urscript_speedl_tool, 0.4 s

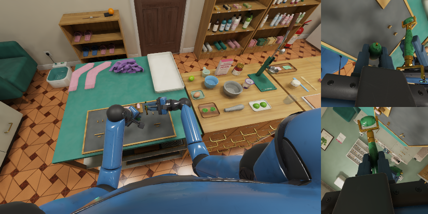R -80 659 440, -95 29 13, 14 75 -64, 17. L -135 656 361, 19 89 40, 67 -42 62, 23. Base. Camera 839, 0 83 55, 100 0 0

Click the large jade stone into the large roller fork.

speedl(in_tool([-0.072, 0.101, 0.205, -0.66, 0.07, -0.13]), a=5) # right
rq_move(255) # right
speedl(in_tool([-0.008, -0.110, -0.122, 0.07, 0.20, 0.80]), a=5) # left
rq_move(222) # left
set_base([0.000, 0.000, 0.000])
